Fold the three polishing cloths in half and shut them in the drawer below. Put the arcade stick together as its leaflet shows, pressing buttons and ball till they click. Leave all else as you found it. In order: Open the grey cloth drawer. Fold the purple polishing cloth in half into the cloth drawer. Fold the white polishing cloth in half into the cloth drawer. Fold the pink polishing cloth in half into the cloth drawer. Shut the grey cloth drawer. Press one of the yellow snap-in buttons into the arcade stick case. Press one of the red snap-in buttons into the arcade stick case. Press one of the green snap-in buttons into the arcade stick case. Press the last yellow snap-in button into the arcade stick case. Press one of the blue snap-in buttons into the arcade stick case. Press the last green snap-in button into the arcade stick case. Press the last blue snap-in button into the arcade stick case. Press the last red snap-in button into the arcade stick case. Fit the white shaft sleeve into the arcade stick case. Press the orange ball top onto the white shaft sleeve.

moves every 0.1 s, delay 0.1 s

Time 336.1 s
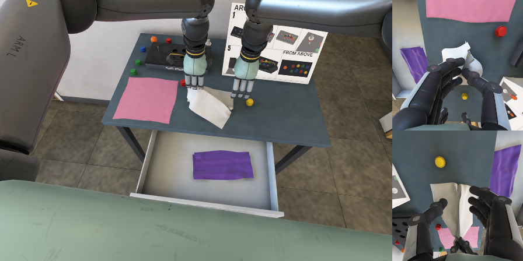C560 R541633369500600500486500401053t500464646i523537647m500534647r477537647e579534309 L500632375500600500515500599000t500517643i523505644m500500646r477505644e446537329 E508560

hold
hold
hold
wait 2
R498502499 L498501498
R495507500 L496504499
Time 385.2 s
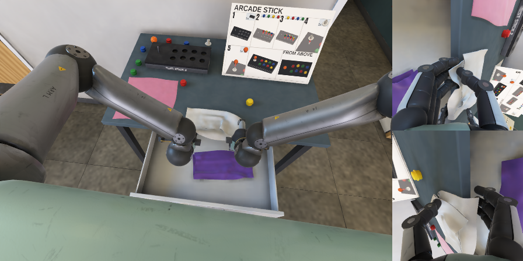C560 R544669341510571570490571430064t500458645i523540647m500540647r477540647e596564303 L494665342511570570511429570000t500506646i523493645m500489649r477501644e432571327 E508560

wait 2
R500497498t500503500i500497500m500497500r500497500
R500495497t500505500i500495500m500495500r500495500
R500493496i500495500
R500493496t500505500i500495500m500495500r500495500
R500493497t500505500i500495500m500494500r500495500
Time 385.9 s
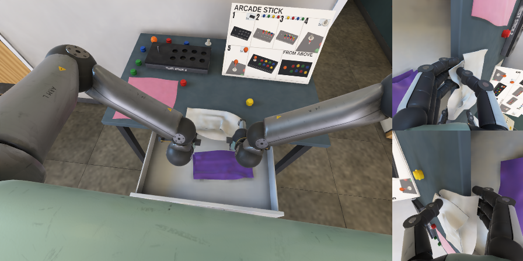C560 R544667340510571570490571430056t500462645i523536647m500536647r477536647e597564303 L494665342511570570511429569000t500506646i523493645m500489649r477501644e432571327 E508560

R499492497t500505500i500495500r500494500
R499492497t500505500i500495500m500494500r500494500
R500493497t500506500i500495500m500494500r500494500
R500495497t500506500i500495500m500494500r500494500
R499496497t500506500i500494500m500494500r500499500
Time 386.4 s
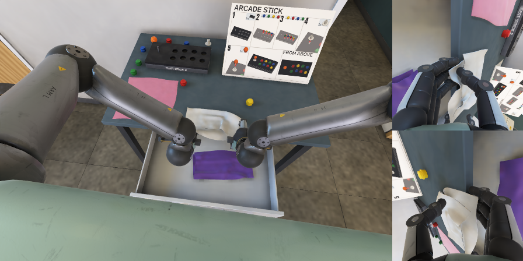C560 R544664339510571570490571430042t500468645i523529647m500528647r477529647e600564301 L494665342511570570511429569000t500506646i523493645m500489649r477501644e432571327 E508560

R499497497t500506499i500494499m500493499r500501499
R499498497t500506499i500494499m500499499
R499499497t500506500i500495500
R499500497t500505500i500496500
R499501497t500505500i500496500
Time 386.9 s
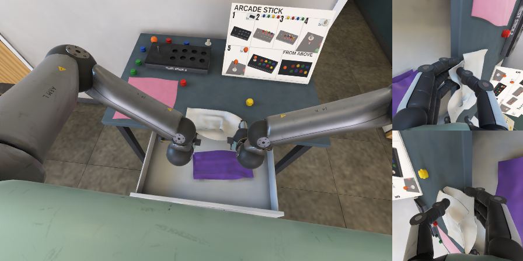C560 R544663338510571570490571430031t500476645i523521646m500525646r477529646e601565300 L494665342511570570511429569000t500506646i523493645m500489649r477501644e432571327 E508560

R499502497t500505500i500495500
R499502497t500505500
R499501497t500505500i500496500
R500501497t500505500i500495500
R500501496t500505500
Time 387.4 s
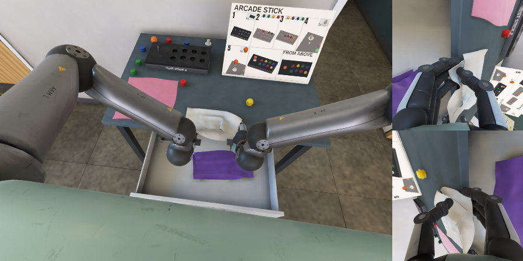C560 R544665337510571570490571430024t500484645i523515646m500525646r477529646e600566300 L494665342511570570511429570000t500506646i523493645m500489649r477501644e432571327 E508560

R499501496t500505500i500496500
R499502497t500505500i500495500
R499501497t500505500
R499500497t500505500i500495500
R499500498t500505500i500495500
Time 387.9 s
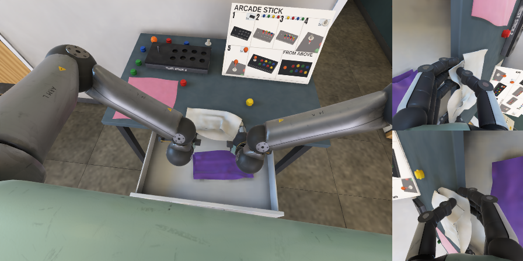C560 R543666336510571570490571430018t500490645i523509647m500525646r477529646e600567300 L494665342511570570511429570000t500506646i523493645m500489649r477501644e432571327 E508560

Rt500505500i500495500
Rt500505500i500495500
Rt500505500i500499500
Rt500503499i500498499m500498500r500498500
Rt500505497i500495498m500496500r500496500
Rt500505497
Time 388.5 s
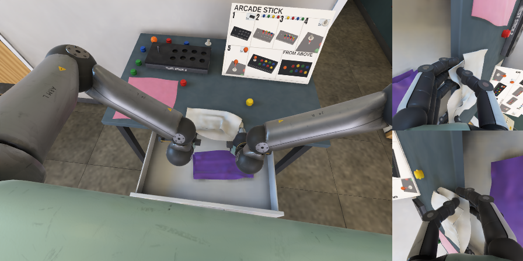C560 R543666336510571570490571430011t500496645i523506647m500524646r477528646e600567300 L494665342511570570511429569000t500506646i523493645m500489649r477501644e432571327 E508560

hold
hold
Rm500499500r500499500
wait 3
Rt500503499
hold
hold
Rt500494501i500503500m500497501r500497501
Rm500496501
Rm500496500r500497501
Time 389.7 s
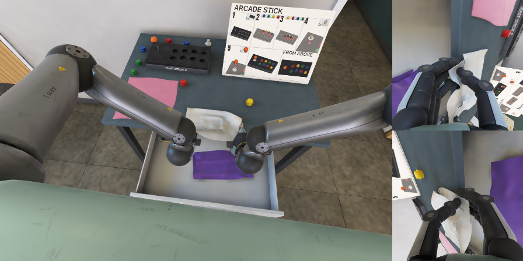C560 R543666336510571570490571430005t500497644i523506647m500520647r477524647e600568300 L494665342511570570511429569000t500506646i523493645m500489649r477501644e432571327 E508560

Rt500496500i500503500m500494499r500496500
Rt500498500i500504500m500494499r500495500
Rm500494499r500495500
Ri500503500m500494499r500495500
Ri500503500m500494499
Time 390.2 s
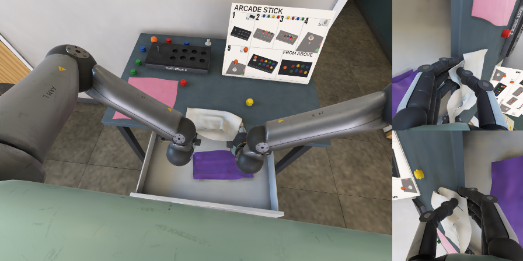C560 R543666336510571570490571430001t500492644i523511647m500511646r477517647e600567300 L494665342511570570511429570000t500506646i523493645m500489649r477501644e432571327 E508560

Ri500503500m500494499
Rm500494499
Rm500495498
hold
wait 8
R500496499499500500500 L500496499499500500500
